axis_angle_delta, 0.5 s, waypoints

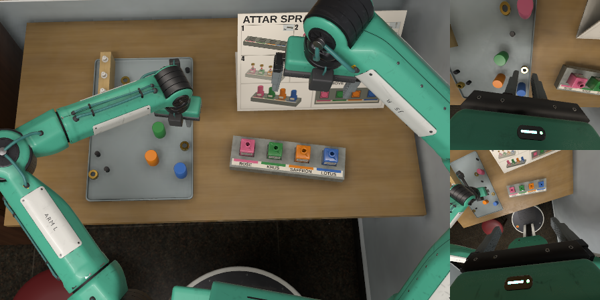R 490 -45 562, 0 1 -100, 0 -100 -1, 110. L 574 226 121, 0 -1 -100, -1 -100 1, 28. Base. Camera 101 60 1344, 32 3 -95, 11 -99 0

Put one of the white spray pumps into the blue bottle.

right position: 0.0 -0.1 0.0; rotation: -0.85 0.53 -0.03 0.5
left position: 2.2 14.8 -0.1; rotation: 0.94 0.32 0.10 1.0
base: 0.0 0.0 0.0
